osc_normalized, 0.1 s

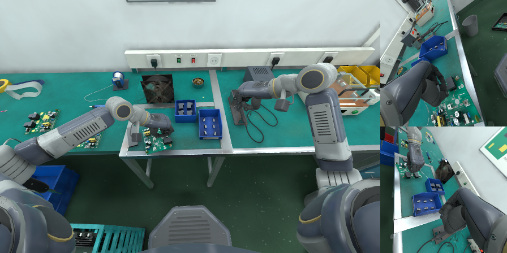R 476 -203 192, 8 11 -99, 64 76 14, 0, tips 21 44 80, 17 46 124, 6 43 74, -10 40 66, -22 39 60. L 455 96 49, 0 0 -100, -31 95 0, 0, tips 17 -40 107, 19 -52 108, 6 -43 73, -10 -40 66, -21 -39 59. Base. Head -2 54. Camera 106 -3 605, 58 -2 -81, -4 -100 0

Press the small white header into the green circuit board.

[0.000, 0.000, 0.000, 0.000, 0.000, 0.000, 1.00, 0.000, 0.000, 0.000, 0.000, 0.000, 0.000, 0.000, 0.000, 0.000, 0.000, 0.000, 0.000, 0.000, 0.000, 0.000, 0.000, 0.000, 0.000, 0.000, 0.000, 0.000, 1.00, 0.000, 0.000, 0.000, 0.000, 0.000, 0.000, 0.000, 0.000, -0.007, 0.000, 0.000, -0.006, 0.000, 0.000, 0.000, 0.000, 0.000, 0.000, 0.000, 0.000]
